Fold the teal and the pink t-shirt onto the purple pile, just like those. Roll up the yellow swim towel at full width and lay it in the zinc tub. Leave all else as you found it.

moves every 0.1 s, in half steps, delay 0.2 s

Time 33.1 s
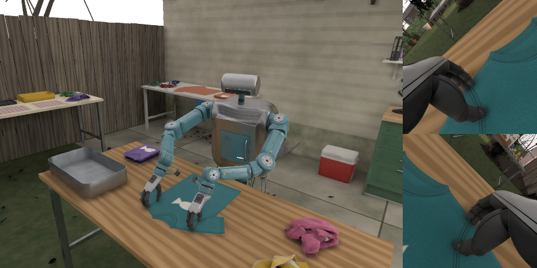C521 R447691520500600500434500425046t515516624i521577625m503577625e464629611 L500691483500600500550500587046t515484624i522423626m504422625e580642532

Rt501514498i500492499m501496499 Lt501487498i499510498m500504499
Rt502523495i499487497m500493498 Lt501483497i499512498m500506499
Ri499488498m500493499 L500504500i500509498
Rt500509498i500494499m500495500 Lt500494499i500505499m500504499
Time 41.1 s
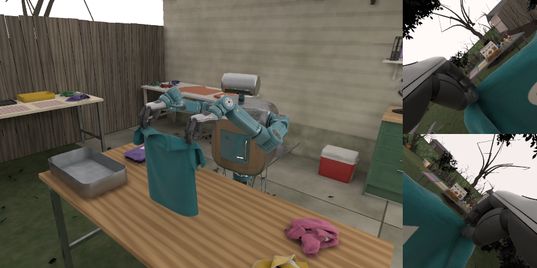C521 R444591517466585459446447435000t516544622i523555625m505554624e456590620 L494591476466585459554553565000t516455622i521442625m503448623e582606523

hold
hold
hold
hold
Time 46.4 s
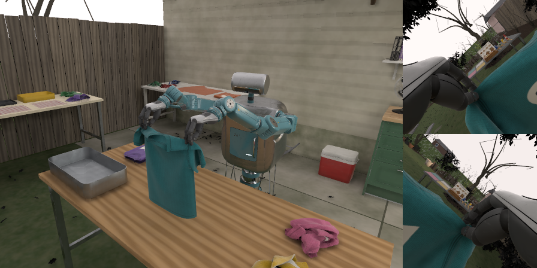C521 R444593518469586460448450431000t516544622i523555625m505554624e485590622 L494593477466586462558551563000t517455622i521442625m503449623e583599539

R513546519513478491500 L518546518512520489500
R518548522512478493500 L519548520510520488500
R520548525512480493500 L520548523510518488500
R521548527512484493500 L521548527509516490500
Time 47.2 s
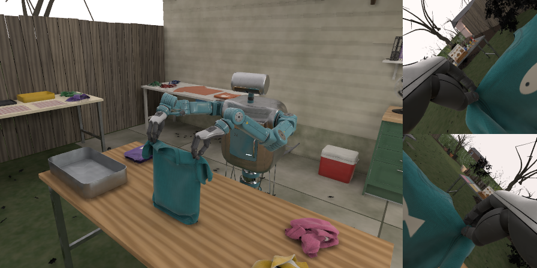C521 R453613528489595470466468412000t516544622i523555625m505554624e473601632 L503613486473595482580533551000t517455622i521442625m503449623e593613532

R532548541511486497500m500491496 L532548539507514490500
R535550544511488497500 L536548542505512491500
R537548544512490495500 L535550544505510491500
R538548547511492497500t504528485 L538548547505508491500
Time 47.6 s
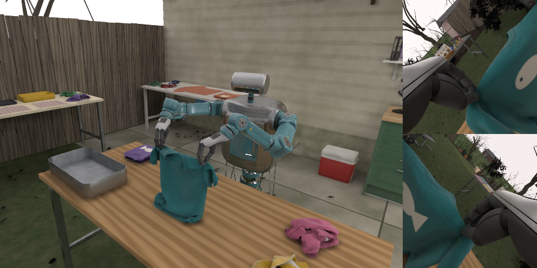C521 R459624536493597476474475407000t515544622i523555625m505554624e468606640 L510623495479597489587524543000t517455622i521442625m503449623e600621530

R538548547509494497500 L540548549505508491500e542534494
R537544544509494497500 L536542546505506491500e541528495
R532536539i497478489 L532536539504504493500
R526526531504498499500 L524528530504502495500
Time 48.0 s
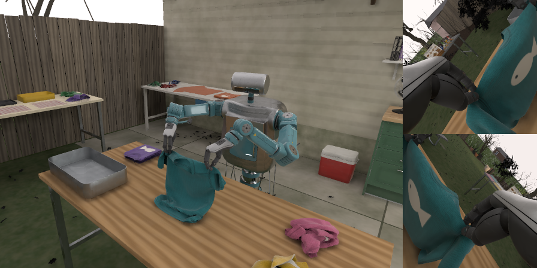C521 R468634546497598483479482404000t515544622i523555625m504554624e464612648 L518634505484598492591518539000t517455622i521442625m503449623e609629529

R518518522504500499500 L518520522
R509510511i498477489 L509510511
hold
hold
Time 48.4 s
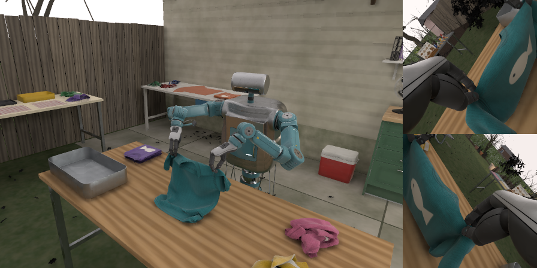C521 R473639552497599486480486403000t515544622i521555625m504554624e463613651 L523639511487599494591514538000t517455622i521442625m503449623e613633529

Rm501490495
hold
hold
hold
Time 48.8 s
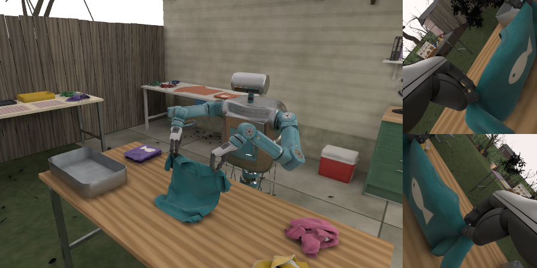C521 R473639552497599486480486403000t515544622i522555625m505554624e463613651 L523639511487599494591514538000t517455622i521442625m503449623e613633529

hold
hold
hold
hold
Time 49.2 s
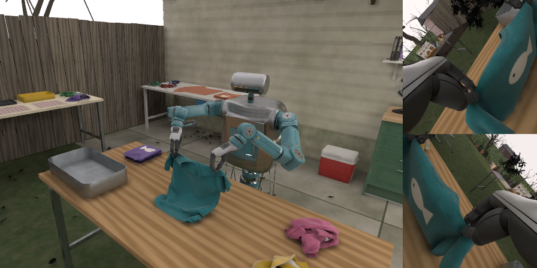C521 R473639552497599486480486403000t516544622i523555625m505554624e463613651 L523639511487599494591514538000t517455622i521442625m503449623e613632529

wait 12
R506500508500498500500 L506500508501502498500
R511500518502498499500 L514500517
R521502529504498499500e492490519 L524500526501502496500
R528502538506496500500e493492523 L532502534502504494500
R535504544507496498500e493496525 L537504542502504492500
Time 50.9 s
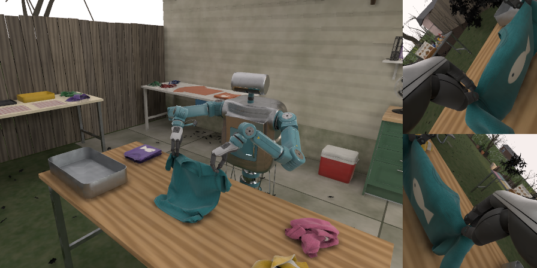C521 R475639555498599487481487403000t516544622i523555625m505554624e462613653 L525639513488599495592513537000t517455622i521442625m503449623e615633529

R536506546507496498500 L539506545504504493500
R538510547509498498500 L538510547504502493500
R538510547509500498500 L538510547504500493500
R538516547509500498500 L539516545502500492500
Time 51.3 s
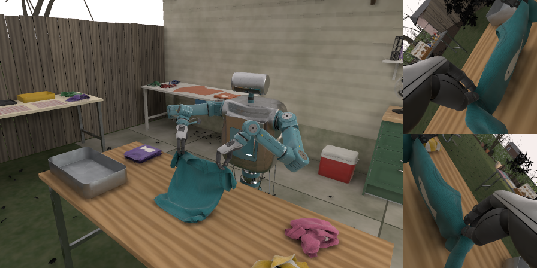C521 R482640564499600492483492402000t516544622i523555625m505554624e461612658 L533641522493600497593508535000t517455622i521442625m503449623e620635529

R535520544507500498500 L535520544502500492500
R532524539507498498500 L530522538502500492500
R526522533506498500500 L528522533504502495500
R520518525504500499500 L520518525503502497500
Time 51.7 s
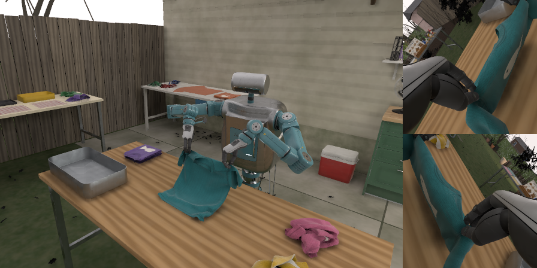C521 R491645575500600497483497401000t516544622i523555625m505554624e460614662 L541645532498600498594502535000t517455622i521442625m503449623e625637529

R514512517 L514512517501500496500
R506506508502500499500 L506506508
R501502502
hold
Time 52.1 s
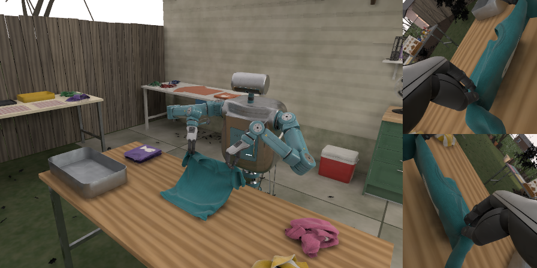C521 R494647578500600499483499401000t516544622i523555625m505554624e460615664 L545647536500600499594500535000t517455622i521442625m503449623e627638530

hold
L500500500
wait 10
R499500498 L499500498 B499500500
R495500494 L495500494 B497500500
R490500491 L493500489 B494500500
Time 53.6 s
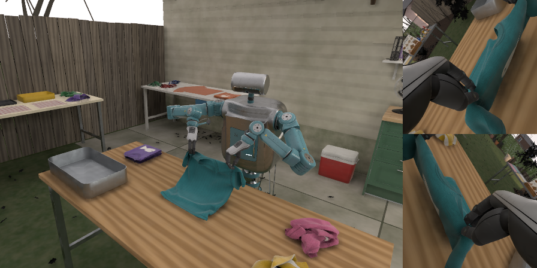C521 R494647578501600500483500401000t516544622i523555625m505554624e460615664 L545648536500600499594500535000t517455622i521442625m503449623e627638530

R488500486 L489498486 B491500500
R487500481 L486498483 B488500500
R485498479 L485500479 B487500500
R483498478 L484500476 B486500499
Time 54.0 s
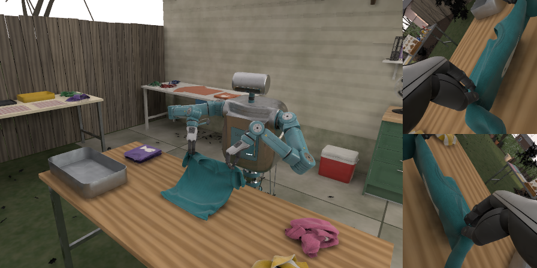C521 R494648578501600500483500401000t516544622i523555625m505554624e463615665 L545647536500600499594500535000t517455622i521442625m503449623e628638533

R482500478 L482500478 B486500499
R481500480e503494488 L483500480 B486500500
R485500481e503492488 L485500479 B487500500
R487500481 L487500481 B489500500
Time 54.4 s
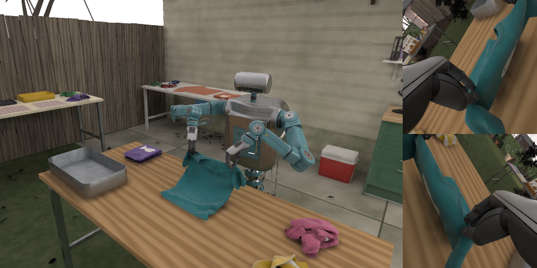C521 R494648579501600500483500401000t516544622i523555625m505554624e467615667 L545647537500600499594500535000t517455622i521442625m503449623e629637537

R489502486 L489500486 B492500500
R490502491 L493500489 B495500500
R495500494 L496500493 B497500500
hold
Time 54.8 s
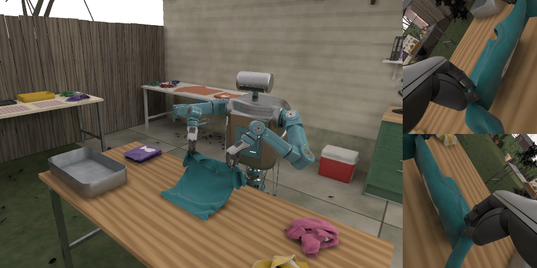C521 R494648579501600500483500401000t516544622i523555625m505554624e470614669 L545647537500600499594500535000t517455622i521442625m503449623e630637540

L500500500
hold
hold
hold
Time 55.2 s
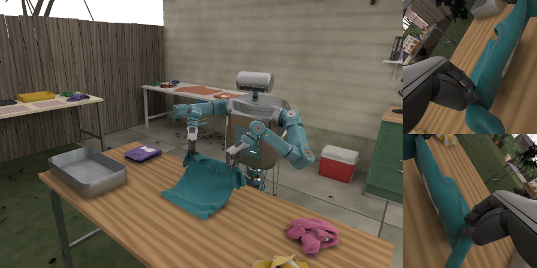C521 R494647578501600500483500401000t516544622i523555625m505554624e470614669 L545647537500600499594500535000t517455622i521442625m503449623e630637540

L500500500
hold
hold
R500500500
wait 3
R505506504500498506500 L505506506494502498500
R510514509500496513500 L507514511488504497500
R516526517502494521500 L513526519480506496500
R520534523502492530500 L515534525473508494500
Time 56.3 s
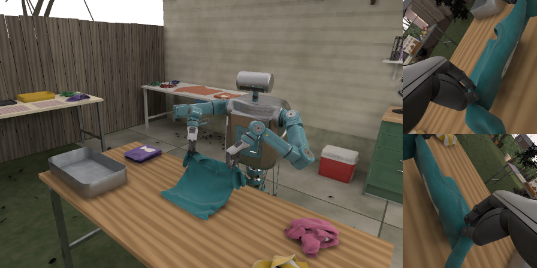C521 R495648579498600500484499401000t516544622i523555625m505554624e470615669 L545648537501600496594500534000t517455622i521442625m503449623e630637541

R526540526499492531500 L520540531470508495500
R527544529498492529500 L524544532472506496500
R526546531498494522500 L524546532480504498500
R524544530498498514500 L524544530488504499500
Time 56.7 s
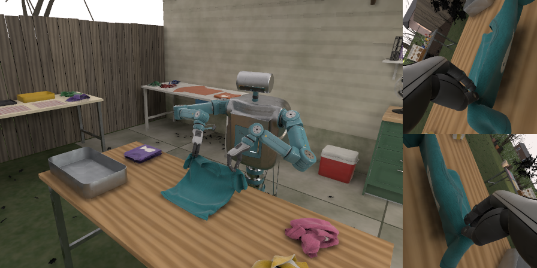C521 R499657584475597499490496401000t516544622i523555625m505554624e471617669 L550657543503597475596504528000t517455622i521442625m503449623e635641542

R524544530498500508500 L524544530494502500500
R524544530 L524544530497500503500
R524544530498502499500 L525544528499498504500
R523544530496504499500e503524511 L525542528499496502500
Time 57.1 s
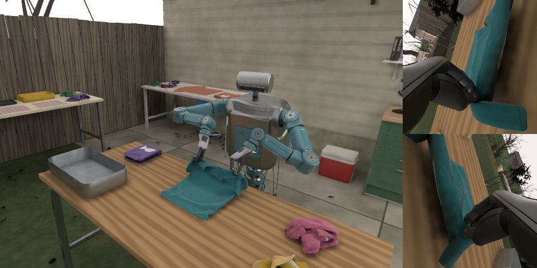C521 R504665590469595497492494401000t516544622i523555625m505554624e471623670 L554665548503595469596506526000t517455622i521442625m503449623e641646545

R521538527498504501500 L522540525499494502500
R518532524499506502500 L518534522499494502500
R514524517 L514524517500496500500
R509518511500504500500 L509516511500496500500
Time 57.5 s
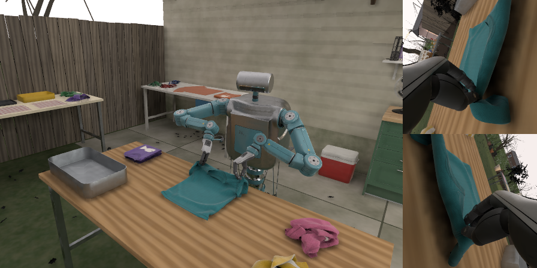C521 R509673596468595496489492401000t516544622i523555625m505554624e472628671 L559674554501595468595508530000t517455622i521442625m503449623e646651548

L505508506500498500500
R501504502500500500500
hold
hold
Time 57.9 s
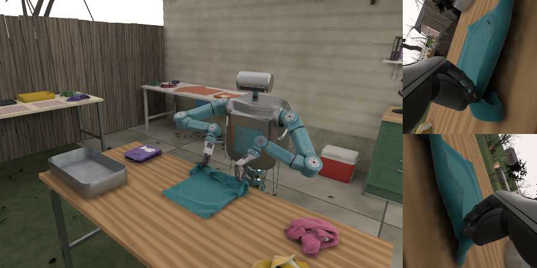C521 R510677598468595496487491401000t516544622i523555625m505554624e473630671 L561677556502595468595509531000t517455622i521442625m503449623e647652549

hold
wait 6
R501502502501502498500 L503504503502498501500
R504508507501504496500 L507510506504496501500
R509514511500504494500 L509514511506494500500
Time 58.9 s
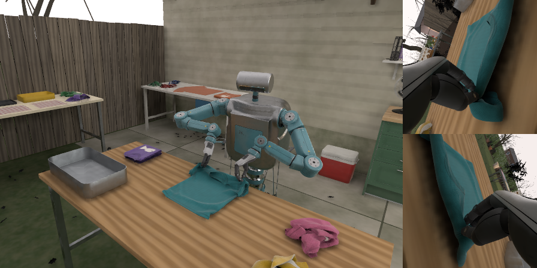C521 R510677598468595496487491401000t516544622i523555625m505554624e473630672 L561677556502595468595509531000t517455622i521442625m503449623e647652550

R512518516500506492500 L512518514508494500500
R515522519501508490500 L516522517510492501500
R515524519501510488500 L515524519512492501500
R514522517501508488500 L514522517510492501500
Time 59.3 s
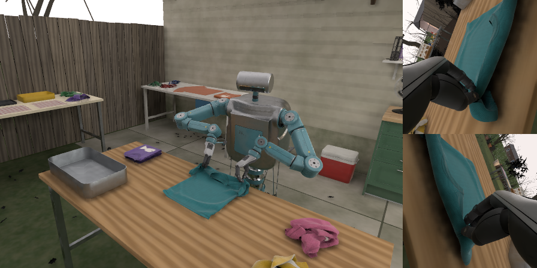C521 R512680600473596497482492402000t516544622i523555625m505554624e473633673 L563680559502596473593508536000t517455622i521442625m503449623e649654551

R512518514500508492500 L512518514508492500500
R509512511500506494500 L511514512506494500500
R506510508 L508510509504496501500
R503506505501502498500
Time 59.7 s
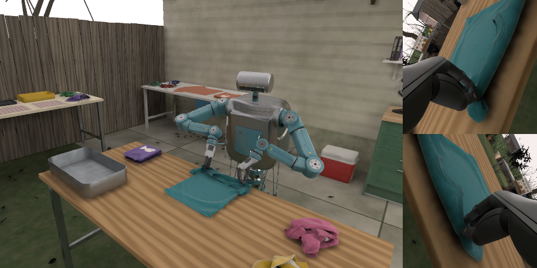C521 R516684604480598499476494403000t516544622i523555625m505554624e474637675 L566684563503598481591505542000t517455622i521442625m503449623e652656554

L500502500502500501500
L500500500
hold
hold
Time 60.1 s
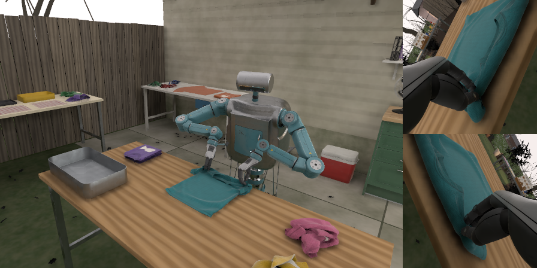C521 R516685605482598500475495403000t516544622i523555625m505554624e474637675 L566685563503598482590505543000t517455622i521442625m503449623e653656554

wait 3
Rt503526487i497479490m499491496 Lt502475487i499523490m502506497
Rt502513495i498488495m499496498 Lt501488495i500514495m501501500
Rt500496501i499501499m499504500 Lt499505501i500502499m501494502
Rt500490502i499504500m500506501 Lt498511502i500498500m500492502
Rt500489502i499504500m500506501 Lt497512502m500492502
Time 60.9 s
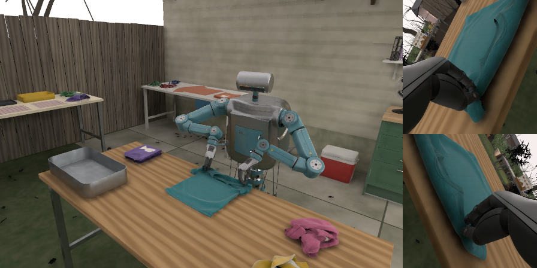C521 R516685605482598500475495403000t515544622i522555626m504554624e474637675 L566685563503598482590505543000t518456622i522442626m504448623e653656554

Rt500491502i499504500 Lt498510502
Rt500497501i500501500m500501500 Lt499503501m500499500
hold
R500498500t500499500i500502500m500502500 Lt500501500i500497500m500498500
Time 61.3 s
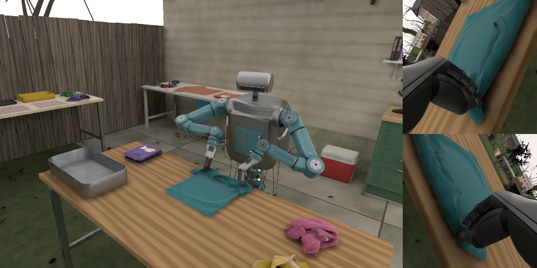C521 R516685605481598500475495403012t515533625i521560625m504560625e474637675 L566685563503598482590505543013t515468625i521440626m504440626e653656554

Ri500502500
Li500498500
hold
Rt500497500i500503500m500503500 Lt500502500i500498500m500497500
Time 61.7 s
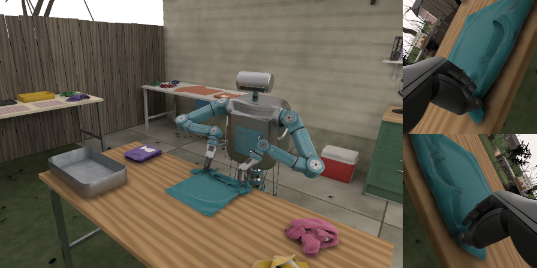C521 R516685605481598500475495403015t515532625i521562625m504562625e474637675 L566685563503598482590505543016t515469625i521438626m504438626e653656554

L502498501
R502500501
hold
hold
hold
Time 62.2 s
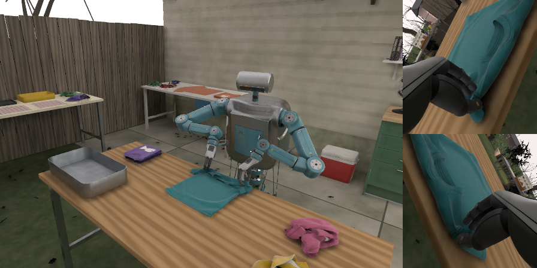C521 R517685605481598500475495403021t515529625i521565625m504565625e474637675 L567685563503598482590505543020t515471625i521436626m504435626e653656554

Rt500498500i500502500m500502500 Lt500503500i500497500m500498500
L499500502
R499498502i500502500
hold
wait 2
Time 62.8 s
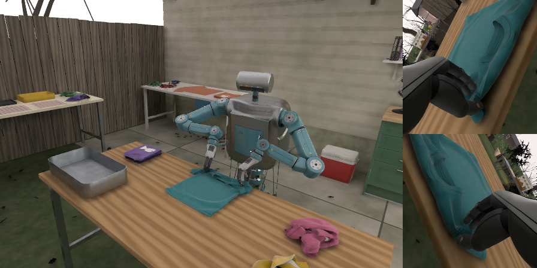C521 R517685605481598500475495403025t515527625i521567625m504567625e474637675 L566685564503598482590505543026t515474625i521433626m504433626e653656554

Rt500497500i500503500m500503500 Lt501503500i500497500m500497500
L500498500
Li500498500
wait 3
R502496501499500498500t501497500i500502500m500502500 L502498501t500502500i500498500m500497500
R502490501499500496500 L502492501504500501500
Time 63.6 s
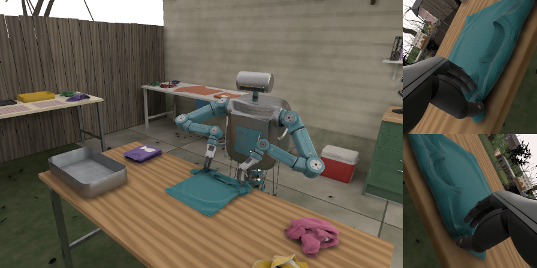C521 R517685605481598500475495403030t514524625i521570625m504570625e474637675 L566685564503598482590505543031t515476625i521430626m504430626e653656554

R499482502500498492500t500496500i500504500m500504500 L502482499508500500500t500504500i500496500m500496500e501484488
R498474501500498485500t500496500 L501472498514500502500
R498468501501500482500t500496500i500504500m500504500 L501468498518500503500t500504500i500497500m500497500
R498468501501500482500e489470517 L502468499518500503500t500503500i500497500m500497500
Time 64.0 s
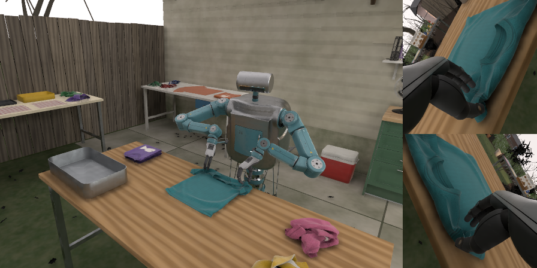C521 R517681605488599499475496403038t515520625i521573625m504573625e473635678 L567681564502599488590504543038t515479625i521427626m504426626e653654552

R498472499500500485500t500497500i500503500m500503500 L501472498514500502500t500503500i500497500m500497500
R500480500501500490500 L500480500510500501500
R500488500500500494500 L500488500508500500500
hold
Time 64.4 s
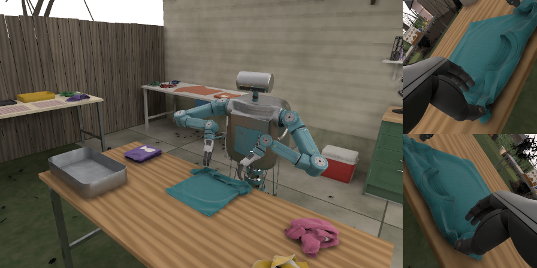C521 R517675605498600500475500403045t515517625i521577625m504577626e471630681 L567675564500600498590500543045t515483625i522423626m504423626e654651550

hold
hold
R502502494500504500500t500501500i500499500m501499500 L494502500500498500500i500501500m500501500
R504504487500508500500t500503500i500497500m501497500 L487504500500494500500t500498500i500503500m500503500
R506508479500512500500t500505500i500498500m500498500 L477506501500488500500t500494499i499504499m500502499
